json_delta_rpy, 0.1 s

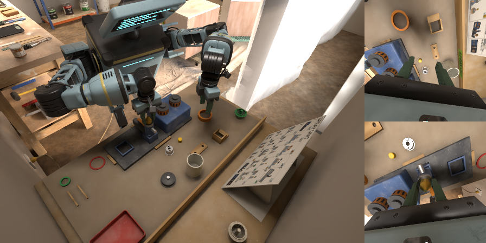R 457 -111 167, 1 0 -100, 2 -100 0, 34. L 578 98 236, 1 0 -100, 95 -31 1, 54. Base. Camera 1027 -373 835, -53 42 -74, 57 82 5

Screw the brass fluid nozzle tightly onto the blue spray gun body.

{"right": {"rotation": {"roll": 0.1, "pitch": 0.1, "yaw": -2.3}, "grip": 0.14}}
